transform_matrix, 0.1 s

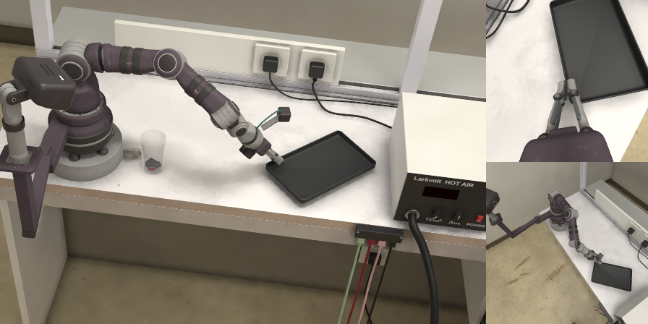R 416 31 796, 46 42 -78, 68 -74 0, 2. Camera 391 -1244 1962, -2 73 -68, 99 10 7
matrix: 0.573 0.675 0.464 0.416 0.525 -0.737 0.425 0.031 0.629 0.000 -0.778 0.796; gripper: 0.002

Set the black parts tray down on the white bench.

matrix: 0.575 0.675 0.462 0.416 0.525 -0.738 0.425 0.030 0.628 -0.001 -0.778 0.787; gripper: 0.000
